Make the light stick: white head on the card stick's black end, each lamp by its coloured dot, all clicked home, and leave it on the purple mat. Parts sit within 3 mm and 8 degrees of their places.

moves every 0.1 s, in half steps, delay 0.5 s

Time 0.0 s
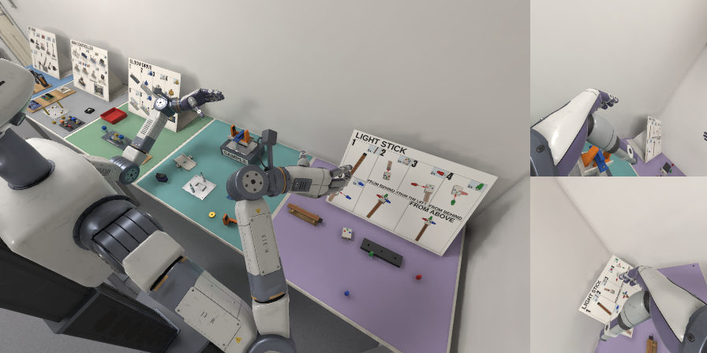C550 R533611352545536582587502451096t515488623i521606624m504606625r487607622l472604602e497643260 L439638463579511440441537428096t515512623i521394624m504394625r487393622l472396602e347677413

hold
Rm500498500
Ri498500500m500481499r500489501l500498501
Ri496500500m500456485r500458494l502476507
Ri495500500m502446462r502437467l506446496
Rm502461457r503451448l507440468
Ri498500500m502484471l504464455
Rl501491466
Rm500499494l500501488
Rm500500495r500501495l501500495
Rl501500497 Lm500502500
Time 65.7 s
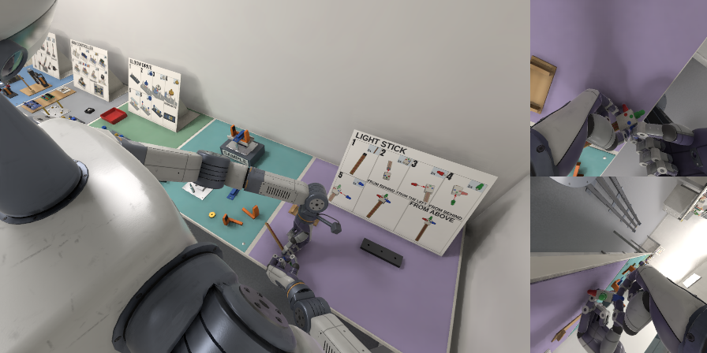C550 R508692327519525595407536510000t515535606i519554607m506545563r490543556l478542551e554619224 L511697331430546446459411477014t516473624i515433626m507455564r490457557l478459552e457626363

R514520503
hold
hold
hold
R510510502
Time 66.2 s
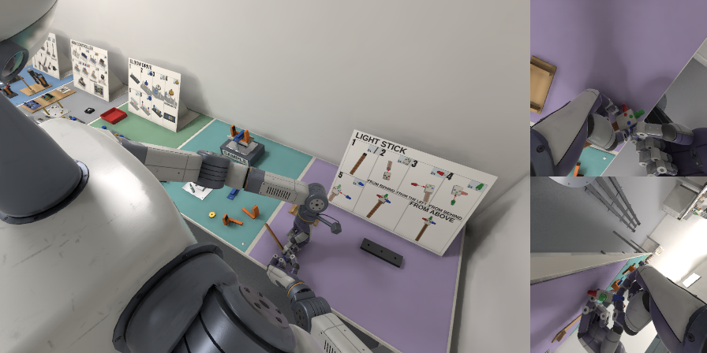C550 R508693327519525595407536509000t514535605i519554607m506545563r490543556l478542551e554619225 L511697331430546446459412477014t516473624i515433626m507455563r490457556l478459551e457627363

R506500499
R500492498
R497486497 L500498502
R495488497
Rt502509495i502490495r500501500 Lt500492498i502509497
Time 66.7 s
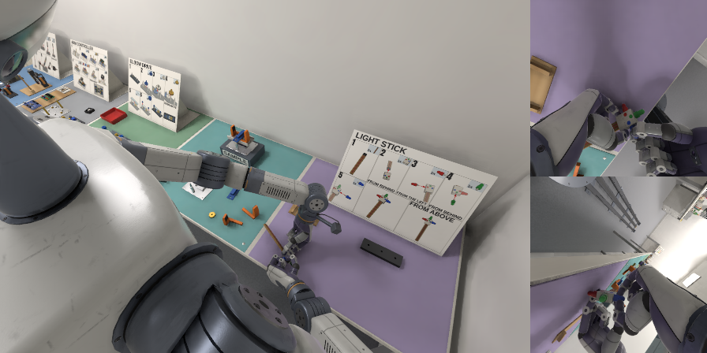C550 R508693327519525595407536509000t514536605i519554607m506545563r490543556l478542551e554619225 L511697331430546446459412477014t516473624i515433626m507455563r490457556l478459551e457627363

Rt502510495i502489494 Lt500490498i502509498
Rt502512493i503488492 Lt500487497i502510497
Rt502513492i502486491 Lt500486497i501511497
hold
hold
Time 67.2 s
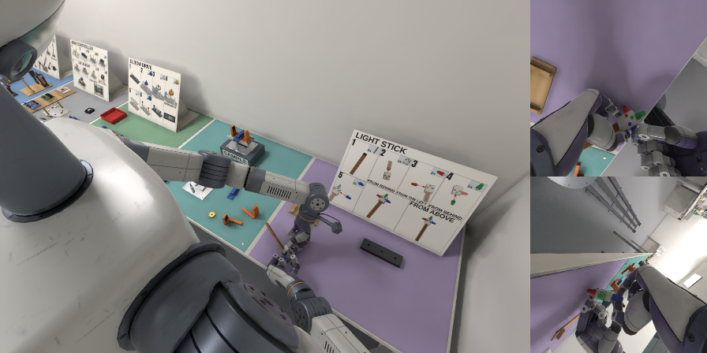C550 R508691327519526595407536509000t516535606i519554608m506545563r490543556l478542551e553619222 L511697330429546446460411478015t516476624i515436625m507455562r490457556l478459551e457627364

hold
hold
Rt501507497i501493496
Rt499500500i500499500
Rt500498500i500502500
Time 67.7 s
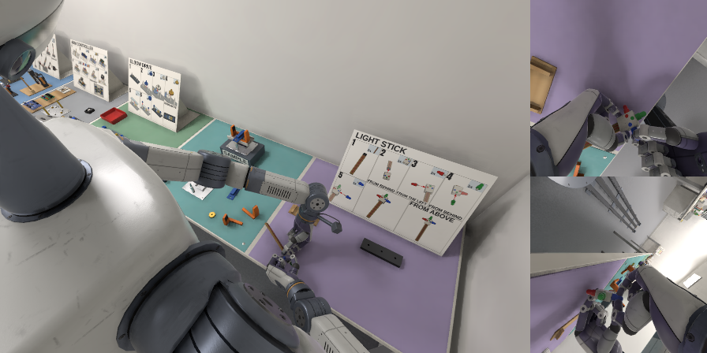C550 R508691327519525595407536509000t516535606i519554608m506545563r490543556l478542551e553619222 L511697331429545446460411478016t516476624i516436625m507455562r490457556l478459551e457626363

Rt500496499i499504499 Lt500488498i501509498
Rt500492501i499510499m500499503r500499502l500499501 Lt500493499i501506499
Rt501494501i499510499m500499506r500500504l501498505 Lt500495499i501505499m499500501
Rt501499500i498505500m500500506r500499504l500499504 Li501506498m499500502r500500501l501500501
Rt501502499m500500506r500497504l501498504 Lm500500503r500501502
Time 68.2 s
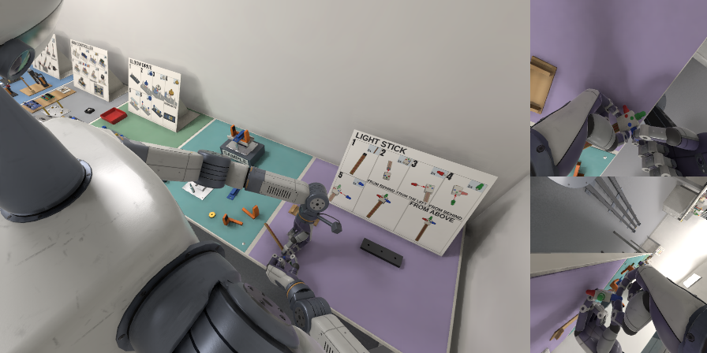C550 R508691327519525595407536509001t516534607i520555609m506545563r490543556l478542551e553619222 L511697331429546446460411477015t516476624i515436625m507455562r490457556l478459551e457626363

Rm500500505r500497504l500499504 Ll501501502
Rm500500504r500499505l501499504
hold
Rr500500502
Rm500500501r500500501
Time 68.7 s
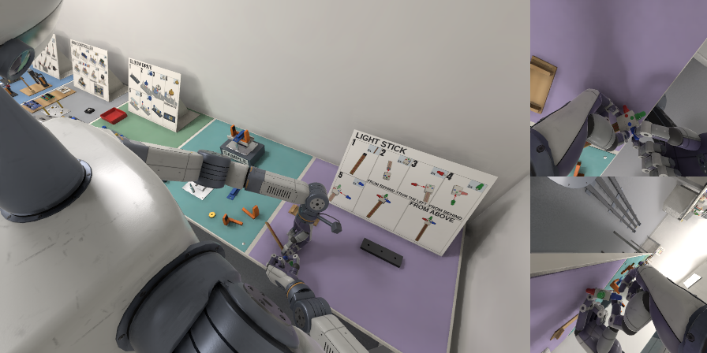C550 R508691326519525595407536509012t517528607i518565608m506544569r490542560l478540555e553619222 L511697331429546446460411477016t515476624i515434626m506456564r490457557l478459552e457626364

R498498500
R491484496 L500500500503500497500
R483472492 L502498500504500493500e492496515
R484474488 L504498501508500485500e487492528
R488484489 L506496501513500479500
R492492490 L508494502515500471500
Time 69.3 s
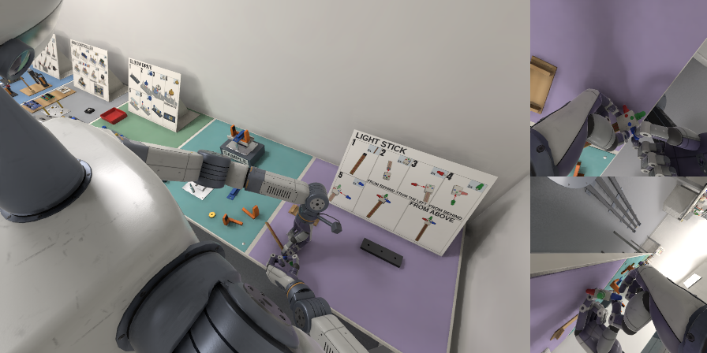C550 R508691326519525595407536509010t517529606i517565608m506544574r490540566l479539559e553619222 L511697331429546446460411477016t515476624i515434625m507455565r490458559l479459553e457626364

R496496491 L510494500516500467500
R498498489 L508496500518502467500
R498500489 L508496500518502467500
R498500491 L508498502519500465500
R498500493 L510502502519500465500
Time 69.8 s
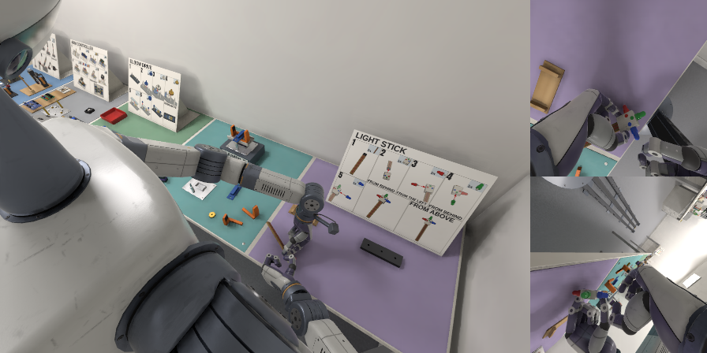C550 R505686324519525595407536509010t517529606i517565608m506544574r490540566l479539559e549619216 L512697331436558450449419471016t515476624i515434625m507455565r490458559l479459553e454626368

R497500495 L508504502518500467500
R499500496 L508504502519502465500
R499498496 L508504502519502465500
R499498496 L508506502518500467500t501494499
R499500496 L508508502518500467500
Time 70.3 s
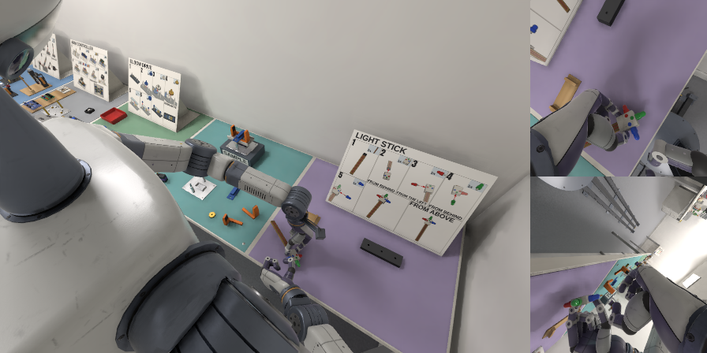C550 R504685322519525595407536509010t517529606i517565608m506544574r490540566l479539559e549618214 L515697332457582462427444460016t515476624i515434625m507455565r490458559l479459553e445627376

R499500496 L506510499517500471500
R499500496 L504512499513500479500
L502514500508500485500
L502514500504500493500
L501512502501500496500
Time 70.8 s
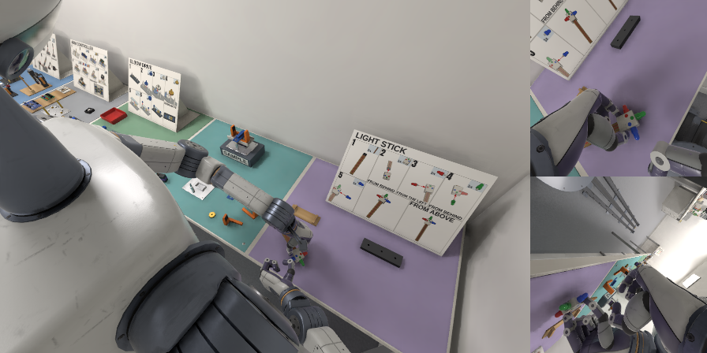C550 R504685321519525595407536509010t517529606i517565608m506544574r490540566l479539559e549617213 L519698333484596478415475454016t515476624i515434625m507455565r490458559l479459553e437630378

L500506500
hold
hold
hold
L500502500t500497500i500503500
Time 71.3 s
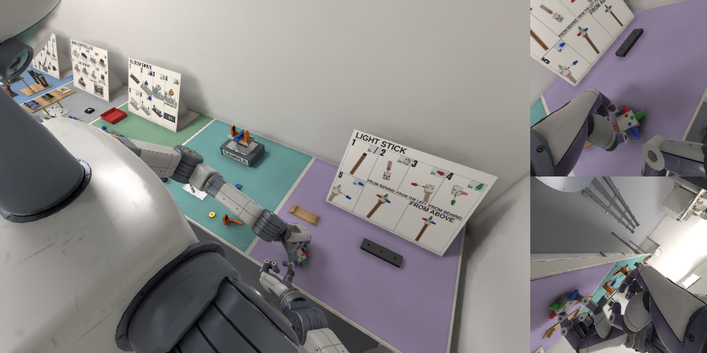C550 R503685320519525595407536509010t517529606i517565608m506544574r490540566l479539559e549617212 L520702333499599486412492453016t516476624i515434625m507455565r490458559l479459553e432634376

Lt500499500i500500501
Lt500502500i500498500
Lt500504500i500495500
Lt500508500i500488500m500500502r500500502l500500502
Li500486500r500500503l500500503
Lt500503500i500486500m500500506r500500503l500500503
Li500489500
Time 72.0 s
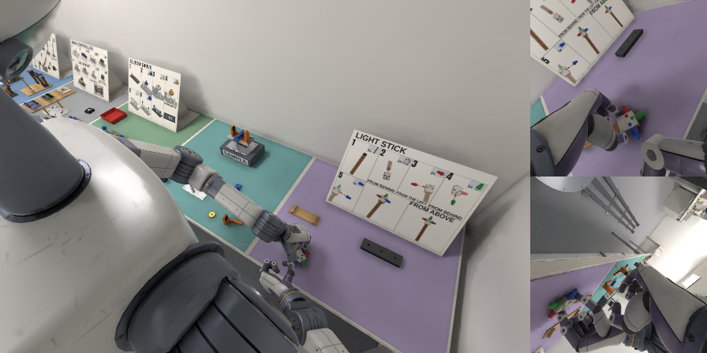C550 R503685320519525595407536509010t517529606i517565608m506544574r490540566l479539559e549617213 L520702333500599486412493453017t515477625i515435626m507455565r490458559l479459553e431634376

Li499492500m499501505r500500502l500500502
Lr500500502
Rt499489500i499511499 L500488502i499496500r500500502
Rt498487502i498514501 L496462501i499497500m500500501l500500501
L488436499t500507500i500496500r500501501e496480526
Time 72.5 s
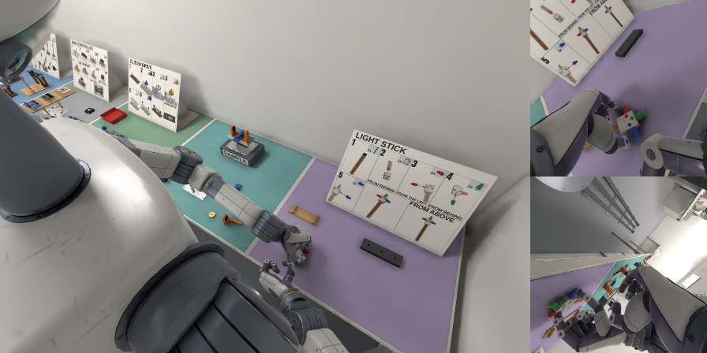C550 R503685320519525595407536509010t517529606i517565608m506544574r490540566l479539559e549617213 L520702333500599486412493453030t515484625i516422625m507456570r490458562l478460556e431634376

Rt499494501 L472424497i500498500r500501501e490476533
L460420497i501500501l501501501
L454420495r500501501
L458430496i500501500
L469448499
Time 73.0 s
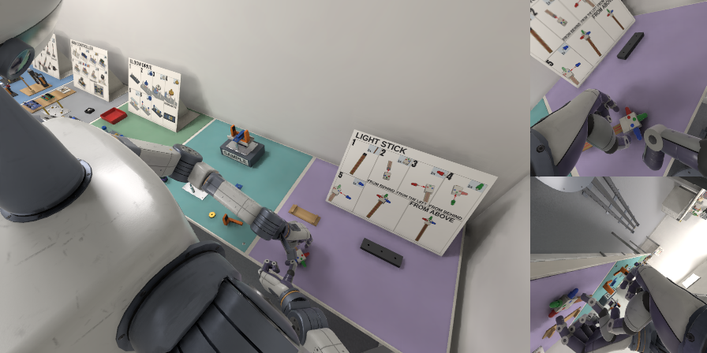C550 R504685320519525595407536509027t516518608i516577609m506544574r490540566l479539559e549617213 L519697333500599486412493453033t515484625i515416625m506457574r490458564l478460558e431634377

L482470500
L492488498
hold
hold
L500500500
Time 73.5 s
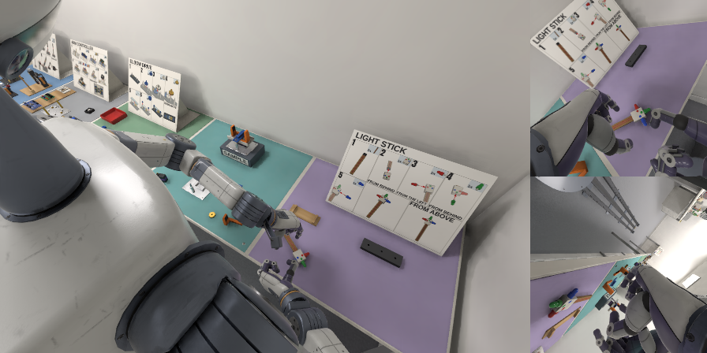C550 R503685320519525595407536509032t515515608i516579609m506544574r490540566l479539559e549617213 L509677333500599486412493453040t515491625i515416626m506457574r490460566l479461559e426629385

hold
hold
hold
hold
hold
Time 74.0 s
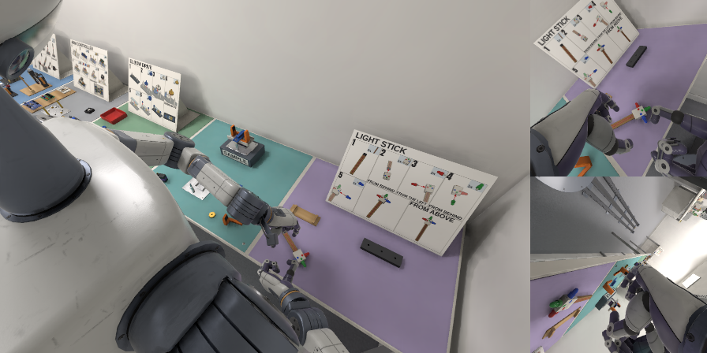C550 R504685320519525595407536509032t515515608i516579609m506544574r490540566l479539559e549617212 L508675332499599486412493453040t515491625i515416625m506457574r490460566l479461559e425628386

hold
hold
hold
hold
hold
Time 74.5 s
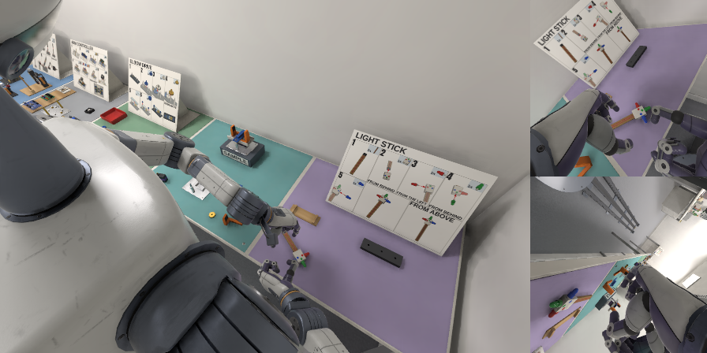C550 R504685320519525595407536509032t515515608i516579609m506544574r490540566l479539559e549617212 L508675332499599486412493453040t515491625i515416625m506457574r490460566l479461559e425628386

done
